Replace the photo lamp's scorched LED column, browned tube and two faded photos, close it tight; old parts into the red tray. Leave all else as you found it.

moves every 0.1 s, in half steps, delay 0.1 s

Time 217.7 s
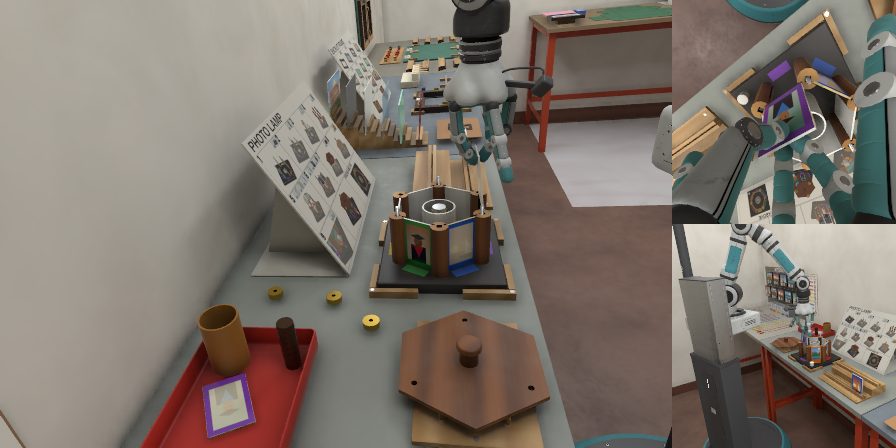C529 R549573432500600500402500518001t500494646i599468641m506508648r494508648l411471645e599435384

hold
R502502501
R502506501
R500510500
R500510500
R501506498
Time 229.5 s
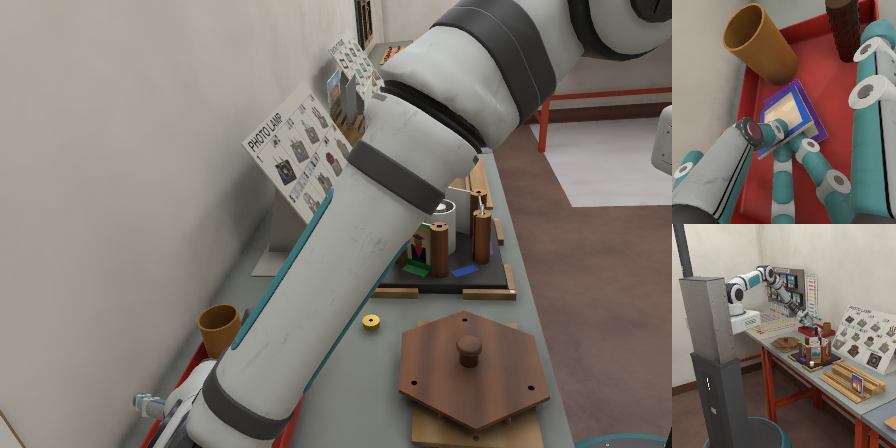C529 R450609350474561575520579442000t500493647i596469643m505506649r493507647l411471645e538503332

Rr509490492
Rt500510494i503499498m491487491r507492494
Rt500503498i501500499m497495497r502497498
Rt500499500i501500500m500500499r499500500
Rm500501499r499501500
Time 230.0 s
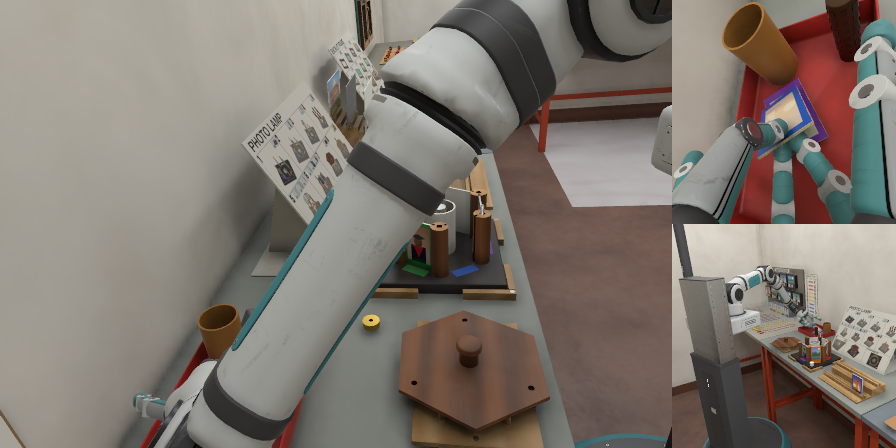C529 R450609350474561575520579442001t500492647i596469643m505506649r493507647l411471645e538503332

Rm500501499
Rt500500499m500501499r500501500
Rt500497500i502499499m502503499r499502500l497499499
Rt500494499i507498495m503505498r498504499l490497495
Ri509497493m502504499r499503500l484495490
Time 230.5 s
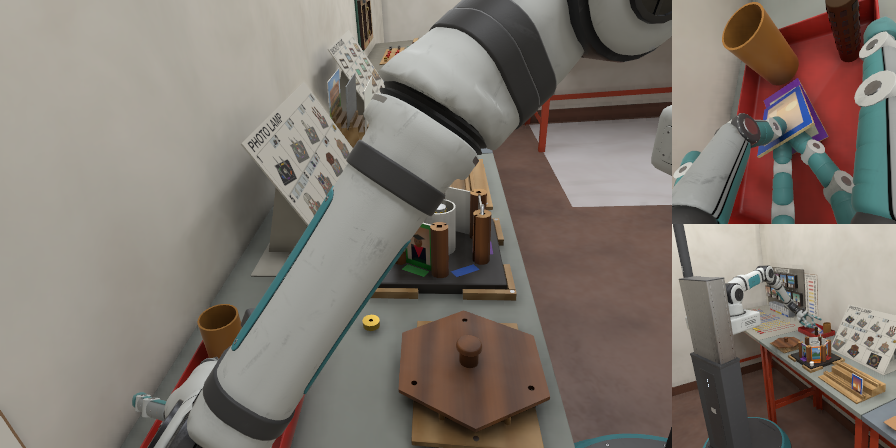C529 R450609350474561575520579442007t500489647i598468641m507509648r492509647l409470645e538503332

Rt500497500i509497493r500502500l486496490
Rm500501500
Ri512496490l492497493
Ri508497493l493498494
Ri506498494
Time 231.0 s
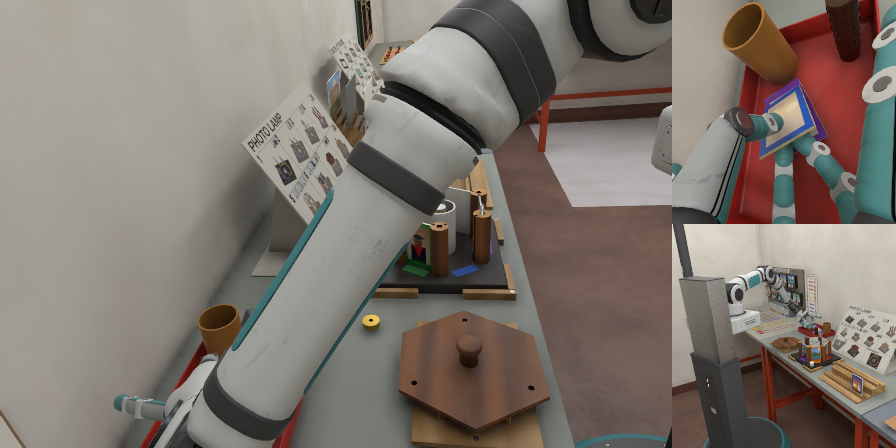C529 R450609350474561575520579442014t500485647i608465633m508512647r491512647l392465633e538503332

Rl497499497
Ri502500498
R504494498i504499496
R506488492i504499496
R507478488l499500500
